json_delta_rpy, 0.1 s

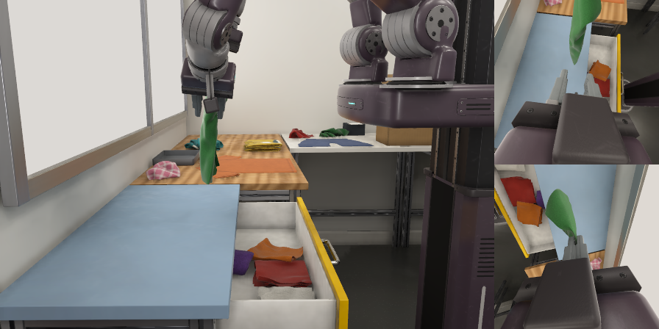R 471 -59 1155, 27 6 -96, 95 11 28, 4. L 459 137 1085, 8 -77 -63, -99 0 -12, 34. Base. Camera 376 994 1136, 1 -98 -19, -100 -1 -1

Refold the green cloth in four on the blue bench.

{"left": {"position": {"x": 3.1, "y": -12.6, "z": 1.9}, "rotation": {"roll": 0.9, "pitch": 0.3, "yaw": 0.3}}}
